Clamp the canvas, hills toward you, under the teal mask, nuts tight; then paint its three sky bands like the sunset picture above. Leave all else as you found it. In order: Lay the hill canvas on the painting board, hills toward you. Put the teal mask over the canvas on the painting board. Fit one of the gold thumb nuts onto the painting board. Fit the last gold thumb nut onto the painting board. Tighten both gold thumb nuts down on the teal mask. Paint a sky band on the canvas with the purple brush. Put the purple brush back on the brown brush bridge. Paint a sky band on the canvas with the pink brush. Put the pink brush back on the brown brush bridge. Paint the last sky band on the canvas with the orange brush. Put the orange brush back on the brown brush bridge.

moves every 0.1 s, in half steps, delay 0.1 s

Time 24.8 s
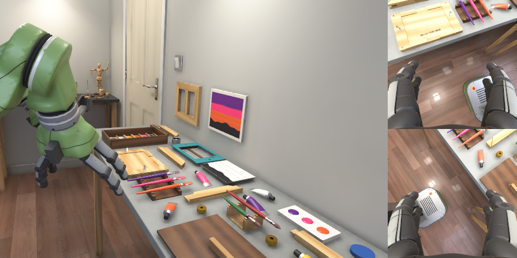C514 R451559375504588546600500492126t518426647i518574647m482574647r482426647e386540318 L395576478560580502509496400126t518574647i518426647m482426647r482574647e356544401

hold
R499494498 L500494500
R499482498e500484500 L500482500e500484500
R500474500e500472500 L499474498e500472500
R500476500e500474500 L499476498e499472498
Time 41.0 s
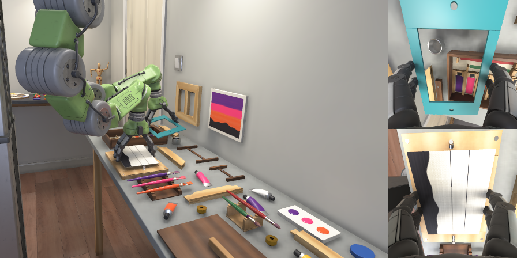C514 R448595510495599508587501549125t518430647i518571647m482571647r482430647e432542431 L466581584518597516415523453126t518578644i518422644m482422644r482578644e400540522

R500510496e498496496
R502510495e499506498
R502504495
R502500492
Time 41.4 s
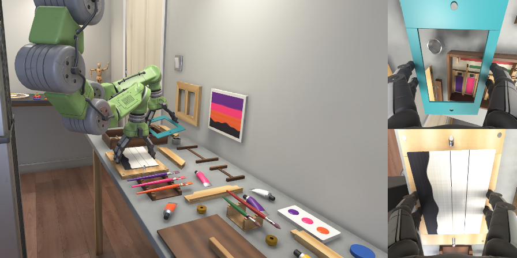C514 R448597510495600508587501549125t518430647i518571647m482571647r482430647e432541430 L466581584518597516415523453126t518578644i518422644m482422644r482578644e400538522

hold
hold
Rt500512503i500479505m500479505r500519504
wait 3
R500500496
hold
hold
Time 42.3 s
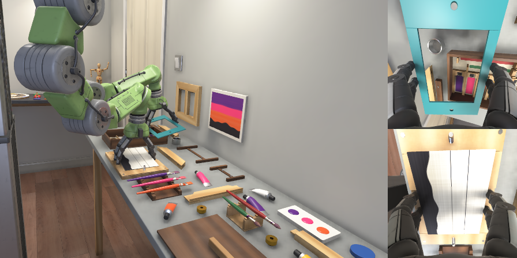C514 R449597509495599509587501549125t519430647i518571647m482571647r482430647e432541429 L466581584518597516415523453126t518578644i518422644m482422644r482578644e400538522

Rt500509502i500485504m500485504r500514504
Rt500503501i500495502m500495502r500505502
Rt500499500i500501500m500501500r500499500
Rt500499500i500501500m500501500r500499500
Rt500498500i500501500m500501500r500499500
Rt500498500i500502500m500502500r500498500
Rt500495498i500505498m500505498r500495498
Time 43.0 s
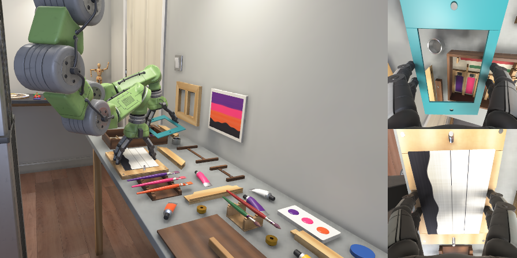C514 R449597509495600508587501549126t519427647i518573647m482573647r482427647e432541429 L466581584518597516415523453126t518578644i518422644m482422644r482578644e400538522

Rm500506497r500494497
Ri500503498m500506497r500494497
Rt500498499m500503498r500498498
Rm500500499
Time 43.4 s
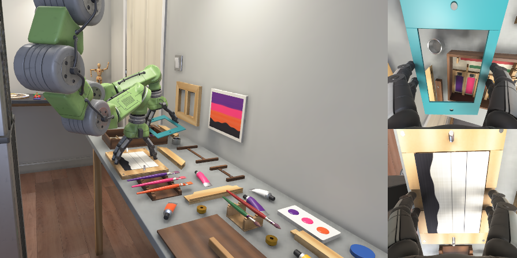C514 R449598509495600508587501549126t519423645i518578645m482579644r482422645e432541429 L466581584518597516415523453126t518578644i518422644m482422644r482578644e400538522

Rm500499500
R499496498
R499486498
R499476498
R499470498
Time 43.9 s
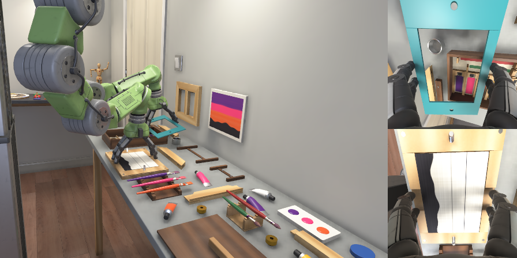C514 R449597509494600508587501549126t519421644i518578644m482579644r482422644e432541429 L466581584518597516415523453126t518578644i518422644m482422644r482578644e400538522

R498472496
R499482498 Lt500492502i500515505m500513504r500484505
hold
hold
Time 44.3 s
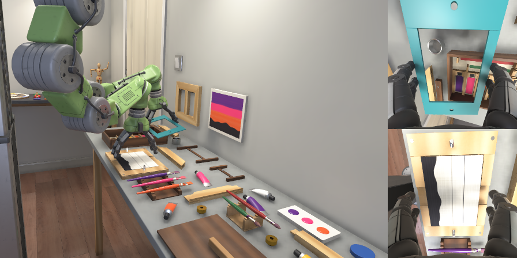C514 R449592509495599508587501549126t519421644i518578644m482579644r482422644e432539429 L466581584518597516415523453126t518578644i518422644m482422644r482578644e400538522

hold
R512474489501498497500t500507502i500495502m500496502r500503502 L498498476
R529448478504496495500t500513502i500489502m500490503r500508503 L497498454498500501500
R548438463508488489500i500489502m500490503r500509503 L503498435496500502500
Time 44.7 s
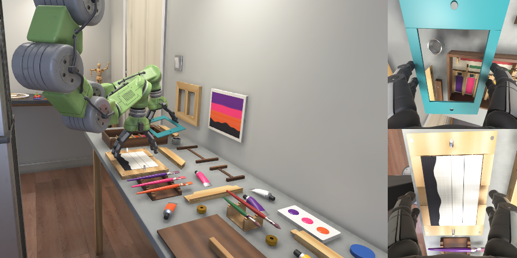C514 R450590508495600508587500549126t519423645i518577645m482578644r482422644e432539429 L466581583518597516415523453126t518578644i518422644m482422644r482578644e399539521

R562444450509480484500i500490501m500490502r500510502 L508498427495500503500
R575462441511474478500t500501500i500489500m500489500r500512500 L507500417
R584480436510472476500t500501500i500488500m500488500r500512500 L498500408496500500500
R589494433507470476500t500507500i500488500m500489500r500511500 L488500402493502499500
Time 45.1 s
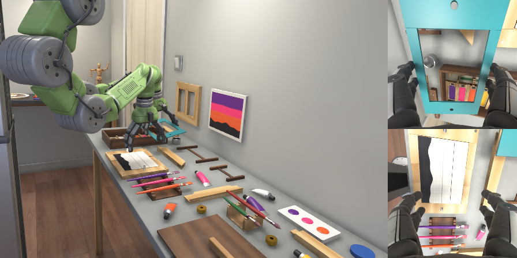C514 R462579500504599516579488559113t519434647i518563647m482565647r482435647e431538422 L467582568516598514415521452126t518578644i518422644m482422644r482578644e396539515

R592498434504468475500t500509500i500488500m500489500r500512500 L477500399491502500500
R593500436500470475500t500509500i500488500m500489500r500512500 L470500398493500504500
R597500440495470478500t500508500i500488500m500489500r500511500 L466500400492500507500
R603500446491472480500t500508500i500488500m500489500r500512500 L464500401490500507500
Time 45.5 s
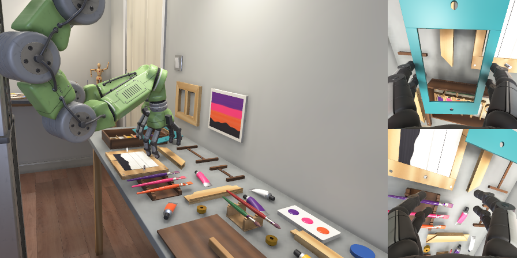C514 R482578487516596522561473574089t519443647i518548647m482550647r482450647e427541415 L463582547516598510414519452126t518578644i518422644m482422644r482578644e386539507

R607502453489472483500t500509500i500488500m500488500r500512500 L463502402491500509500
R607502458487474484500t500509500i500488500m500488500r500512500 L461508403492502514500
R609500457485474485500t500510500i500488500m500488500r500512500 L460514406490502515500
R607500453483474486500t500509500i500488500m500488500r500512500e530500518 L463528415492500514500e474498498
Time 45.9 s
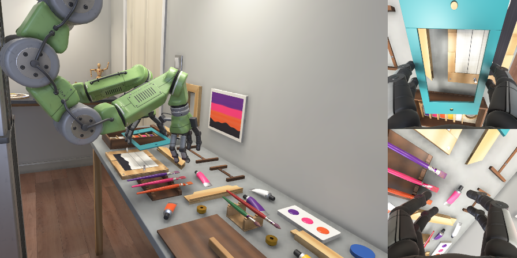C514 R504578476523595519542472587064t519454647i518534647m482537647r482464647e432543420 L455582527509599505413511451126t518578644i518422644m482422644r482578644e377536503

R605498450483474489500t500511500i500495500m500488500r500512500 L470540428493500513500
R599498444481474490500t500512500i500495500m500494500r500505500 L481544444
R593498433481474490500t500512500i500496500m500494500r500505500 L489540463497500504500
R574500423483472489500t500512500r500503500 L494526481t500491503
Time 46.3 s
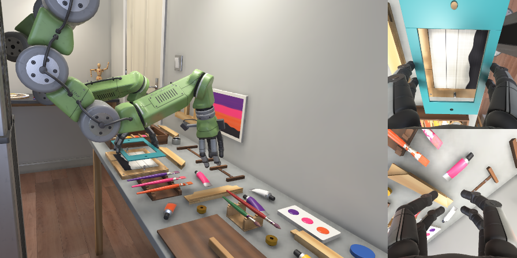C514 R525578466527595513523481595041t519467647i518524647m482524647r482476647e443542425 L449590512501600501413502451126t518578644i518422644m482422644r482578644e372536503

R554500418487472489500t500502499i500494498m500493498r500507498 L496510493498500501500
R534500429490478490500t500502500i500499500m500499500r500502500
R523498446493486490500t500502500i500499500m500499500r500501500
R512498471t500507498i500494498m500494498r500506498
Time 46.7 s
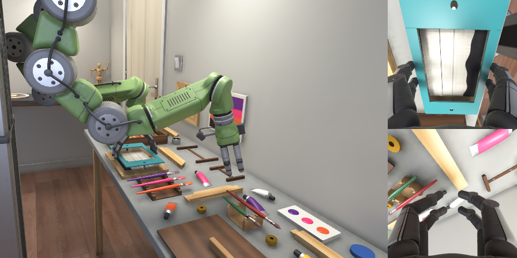C514 R538578450531594510503489599027t519475646i518519646m482519646r482481646e448542423 L449593509500600500413500451126t518578644i518422644m482422644r482578644e372537503

Rt500502500i500501500m500501500r500499500
Rt500501501e511520503
Rt500499501
Ri500502501
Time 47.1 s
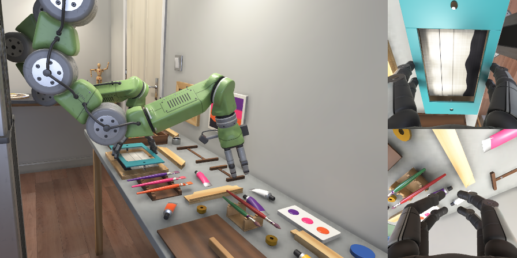C514 R540578446533594509500491600023t519479646i518518646m482518646r482482646e448543423 L449593510500600500413500451126t518578644i518422644m482422644r482578644e372537503

R497498499500498500500
L497504499
R500498500500500500500 L498512501
R500500500 L498518501
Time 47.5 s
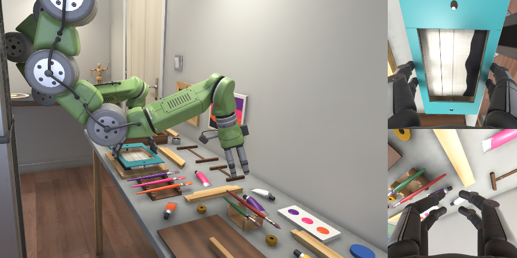C514 R540578446533594509499491600025t519479647i518520647m482520646r482480646e448543423 L449593509500600500413500451126t518578644i518422644m482422644r482578644e372537503

L498518501
L500516500
L499516498
hold
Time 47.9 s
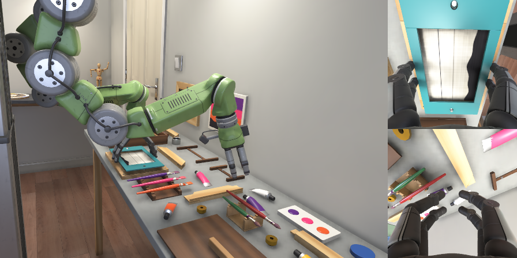C514 R540578446533594509500491600025t519479647i518520647m482520646r482480646e448543423 L449597510500600500413500451126t518578644i518422644m482422644r482578644e372538503

hold
hold
hold
L498500501
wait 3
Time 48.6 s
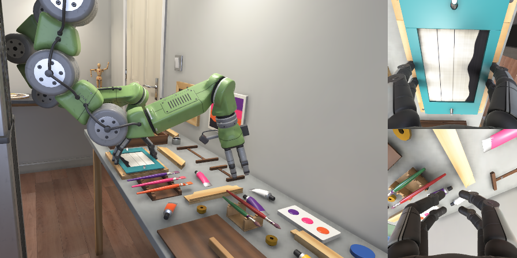C514 R540578446533594509500491600025t519479647i518520647m482520646r482480646e448543423 L449599510500600500413500451126t518578644i518422644m482422644r482578644e372539503

L497500499t500495502i500507503m500506502r500492503
Lt500499500i500500501m500500501r500500501
Lt500501499i500499499m500499499r500501499
Lt500502499i500499499m500499499r500502499
Lt500503498i500499498m500499498r500502498
Lt500503498i500498498m500497498r500503498
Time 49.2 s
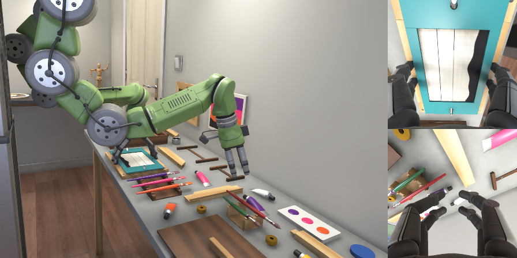C514 R540578446533594509500491600025t519479647i518520647m482520646r482480646e448543423 L449599510500600500413500451126t518580643i518420643m482420642r482580643e372539503

Lt500504497
Lt500503498i500498499
L498492501i500498500m500498500r500502500
L498478501t500501500i500498499r500502499
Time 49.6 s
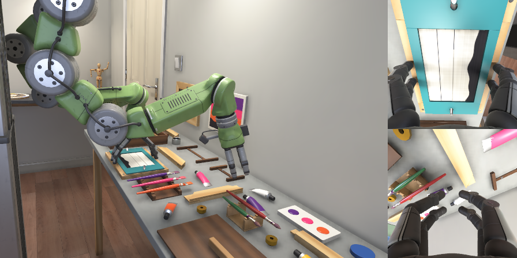C514 R540578446533594509500491600025t519479647i518520647m482520646r482480646e448543423 L449599510500600500413500451126t518584640i518418641m482418641r482582641e372539503

L498470501i500498500m500499500
L497468499
L497476499i500499500
hold
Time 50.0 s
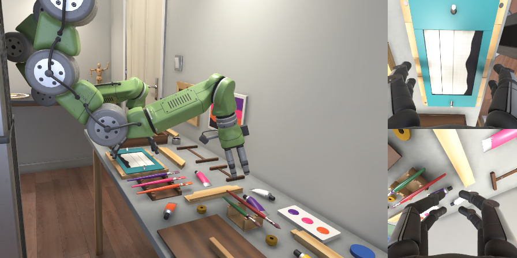C514 R540578446533594509500491600025t519479647i518520647m482520646r482480646e448543423 L449593510501600500413501451126t518584640i518415641m482416641r482584640e372537503

L500496500m500499499
hold
hold
R505496493496490500500 L510476493t500495504i500507504m500506504r500496503
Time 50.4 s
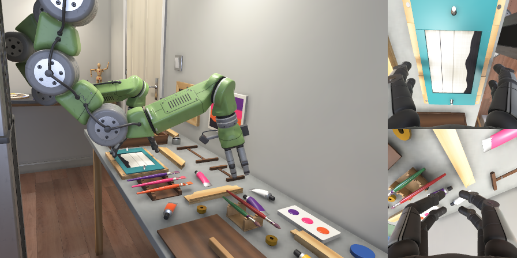C514 R540578446533594509500491600025t519479647i518520647m482520646r482480646e448543423 L449592510500600500413500451126t518584640i518415641m482416640r482584640e372537503

R516494484492480502500 L523452483500500496500t500490507i500513506m500511507r500491506
R526494477489472504500 L538438473500498488500t500489506i500513505m500511506r500490506
R529496473486468503500 L552438465498498480500t500490503i500511503m500512503r500488504
R530496475484464504500 L565450456496498475500t500492501i500510501m500512501r500488502
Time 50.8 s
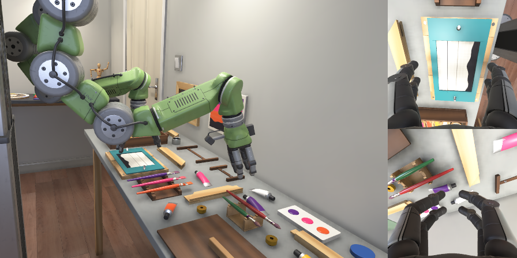C514 R544578443530595508485497599025t519479647i518520647m482520646r482480646e452542423 L455583506506600500413505451126t518574646i518428646m482426646r482576645e375534504

R526494477485464506500 L574466448495496473500i500512501m500512500r500489501
R522494481487470505500 L580482445495496473500t500497500i500512500m500512500r500488500
R516496484490476503500 L584494445495496478500t500496500i500512500m500511500r500489500
R509498491495486503500e513494500 L586500444494498485500t500491500i500511500m500512500r500489500e566514491
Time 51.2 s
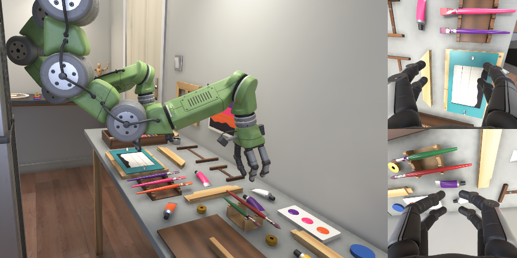C514 R549577439525597505462505592025t519479647i518520647m482520646r482480646e460540423 L471577495523597498417519448109t518567647i518442647m482441647r482560647e381535504

R503498496498494501500e507496501 L588500443494498494500t500490500i500512500m500512500r500489500e583504485
Re501500502 L589498442496498500500t500490500i500512500m500512500r500489500e594492481
L589498442495496503500t500491500i500512500m500512500r500489500e599482476
Re500500500 L588500443t500491500i500512500m500512500r500489500e598480474
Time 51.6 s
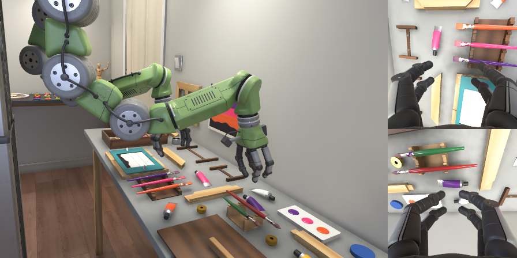C514 R550577438524597504458507590025t519479647i518520647m482520646r482480646e462539423 L490577483526596495418520446083t518555647i518456647m482456647r482547647e397535501

Re500496500 L584500445496496502500t500491500i500512500m500512500r500488500e592478473
L568498454t500490500i500512500m500512500r500488500
L550498466t500490500i500512500m500512500r500488500
L525500484t500490500i500511500m500512500r500488500
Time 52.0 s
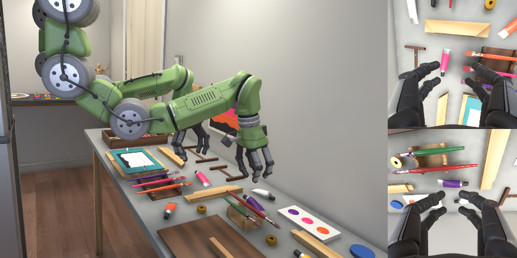C514 R550577438524597504458506591025t519479647i518520647m482520646r482480646e462539423 L506577473524597494419517444057t518543647i518470647m482470647r482533647e416531495

Lt500488500i500506500m500505500r500489500
R496496502 Lt500488500i500504500m500504500r500494500
L496498502t500487500m500502500r500496500
Lt500497499i500505499m500506499r500495499
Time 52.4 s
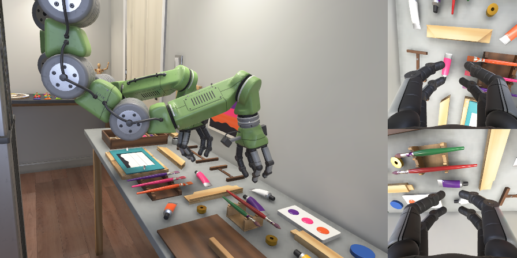C514 R550577438524597504458507591025t519479647i518520647m482520646r482480646e462539423 L509577472525597494419517444034t518528647i518478647m482478647r482522647e419530494

Lt500495498i500510497m500510497r500489497
R496498502 Lt500498500i500501500m500501500r500498500
Lt500493499i500505499m500504499r500495499
Lt500500501i500495501m500495501r500505501
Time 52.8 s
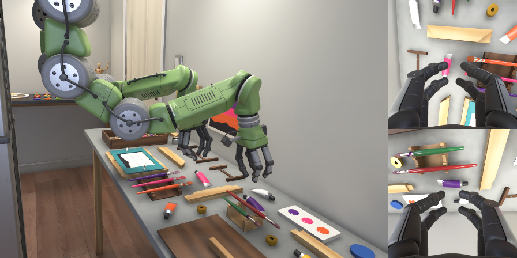C514 R550577438524597504458506591025t519479647i518520647m482520646r482480646e462539423 L509577471525597494419517444022t518522646i518484646m482484646r482516646e419530494

Lt500499501i500496501m500496501
Lt500500501r500505501
Lt500499500
R498498501 B498497500
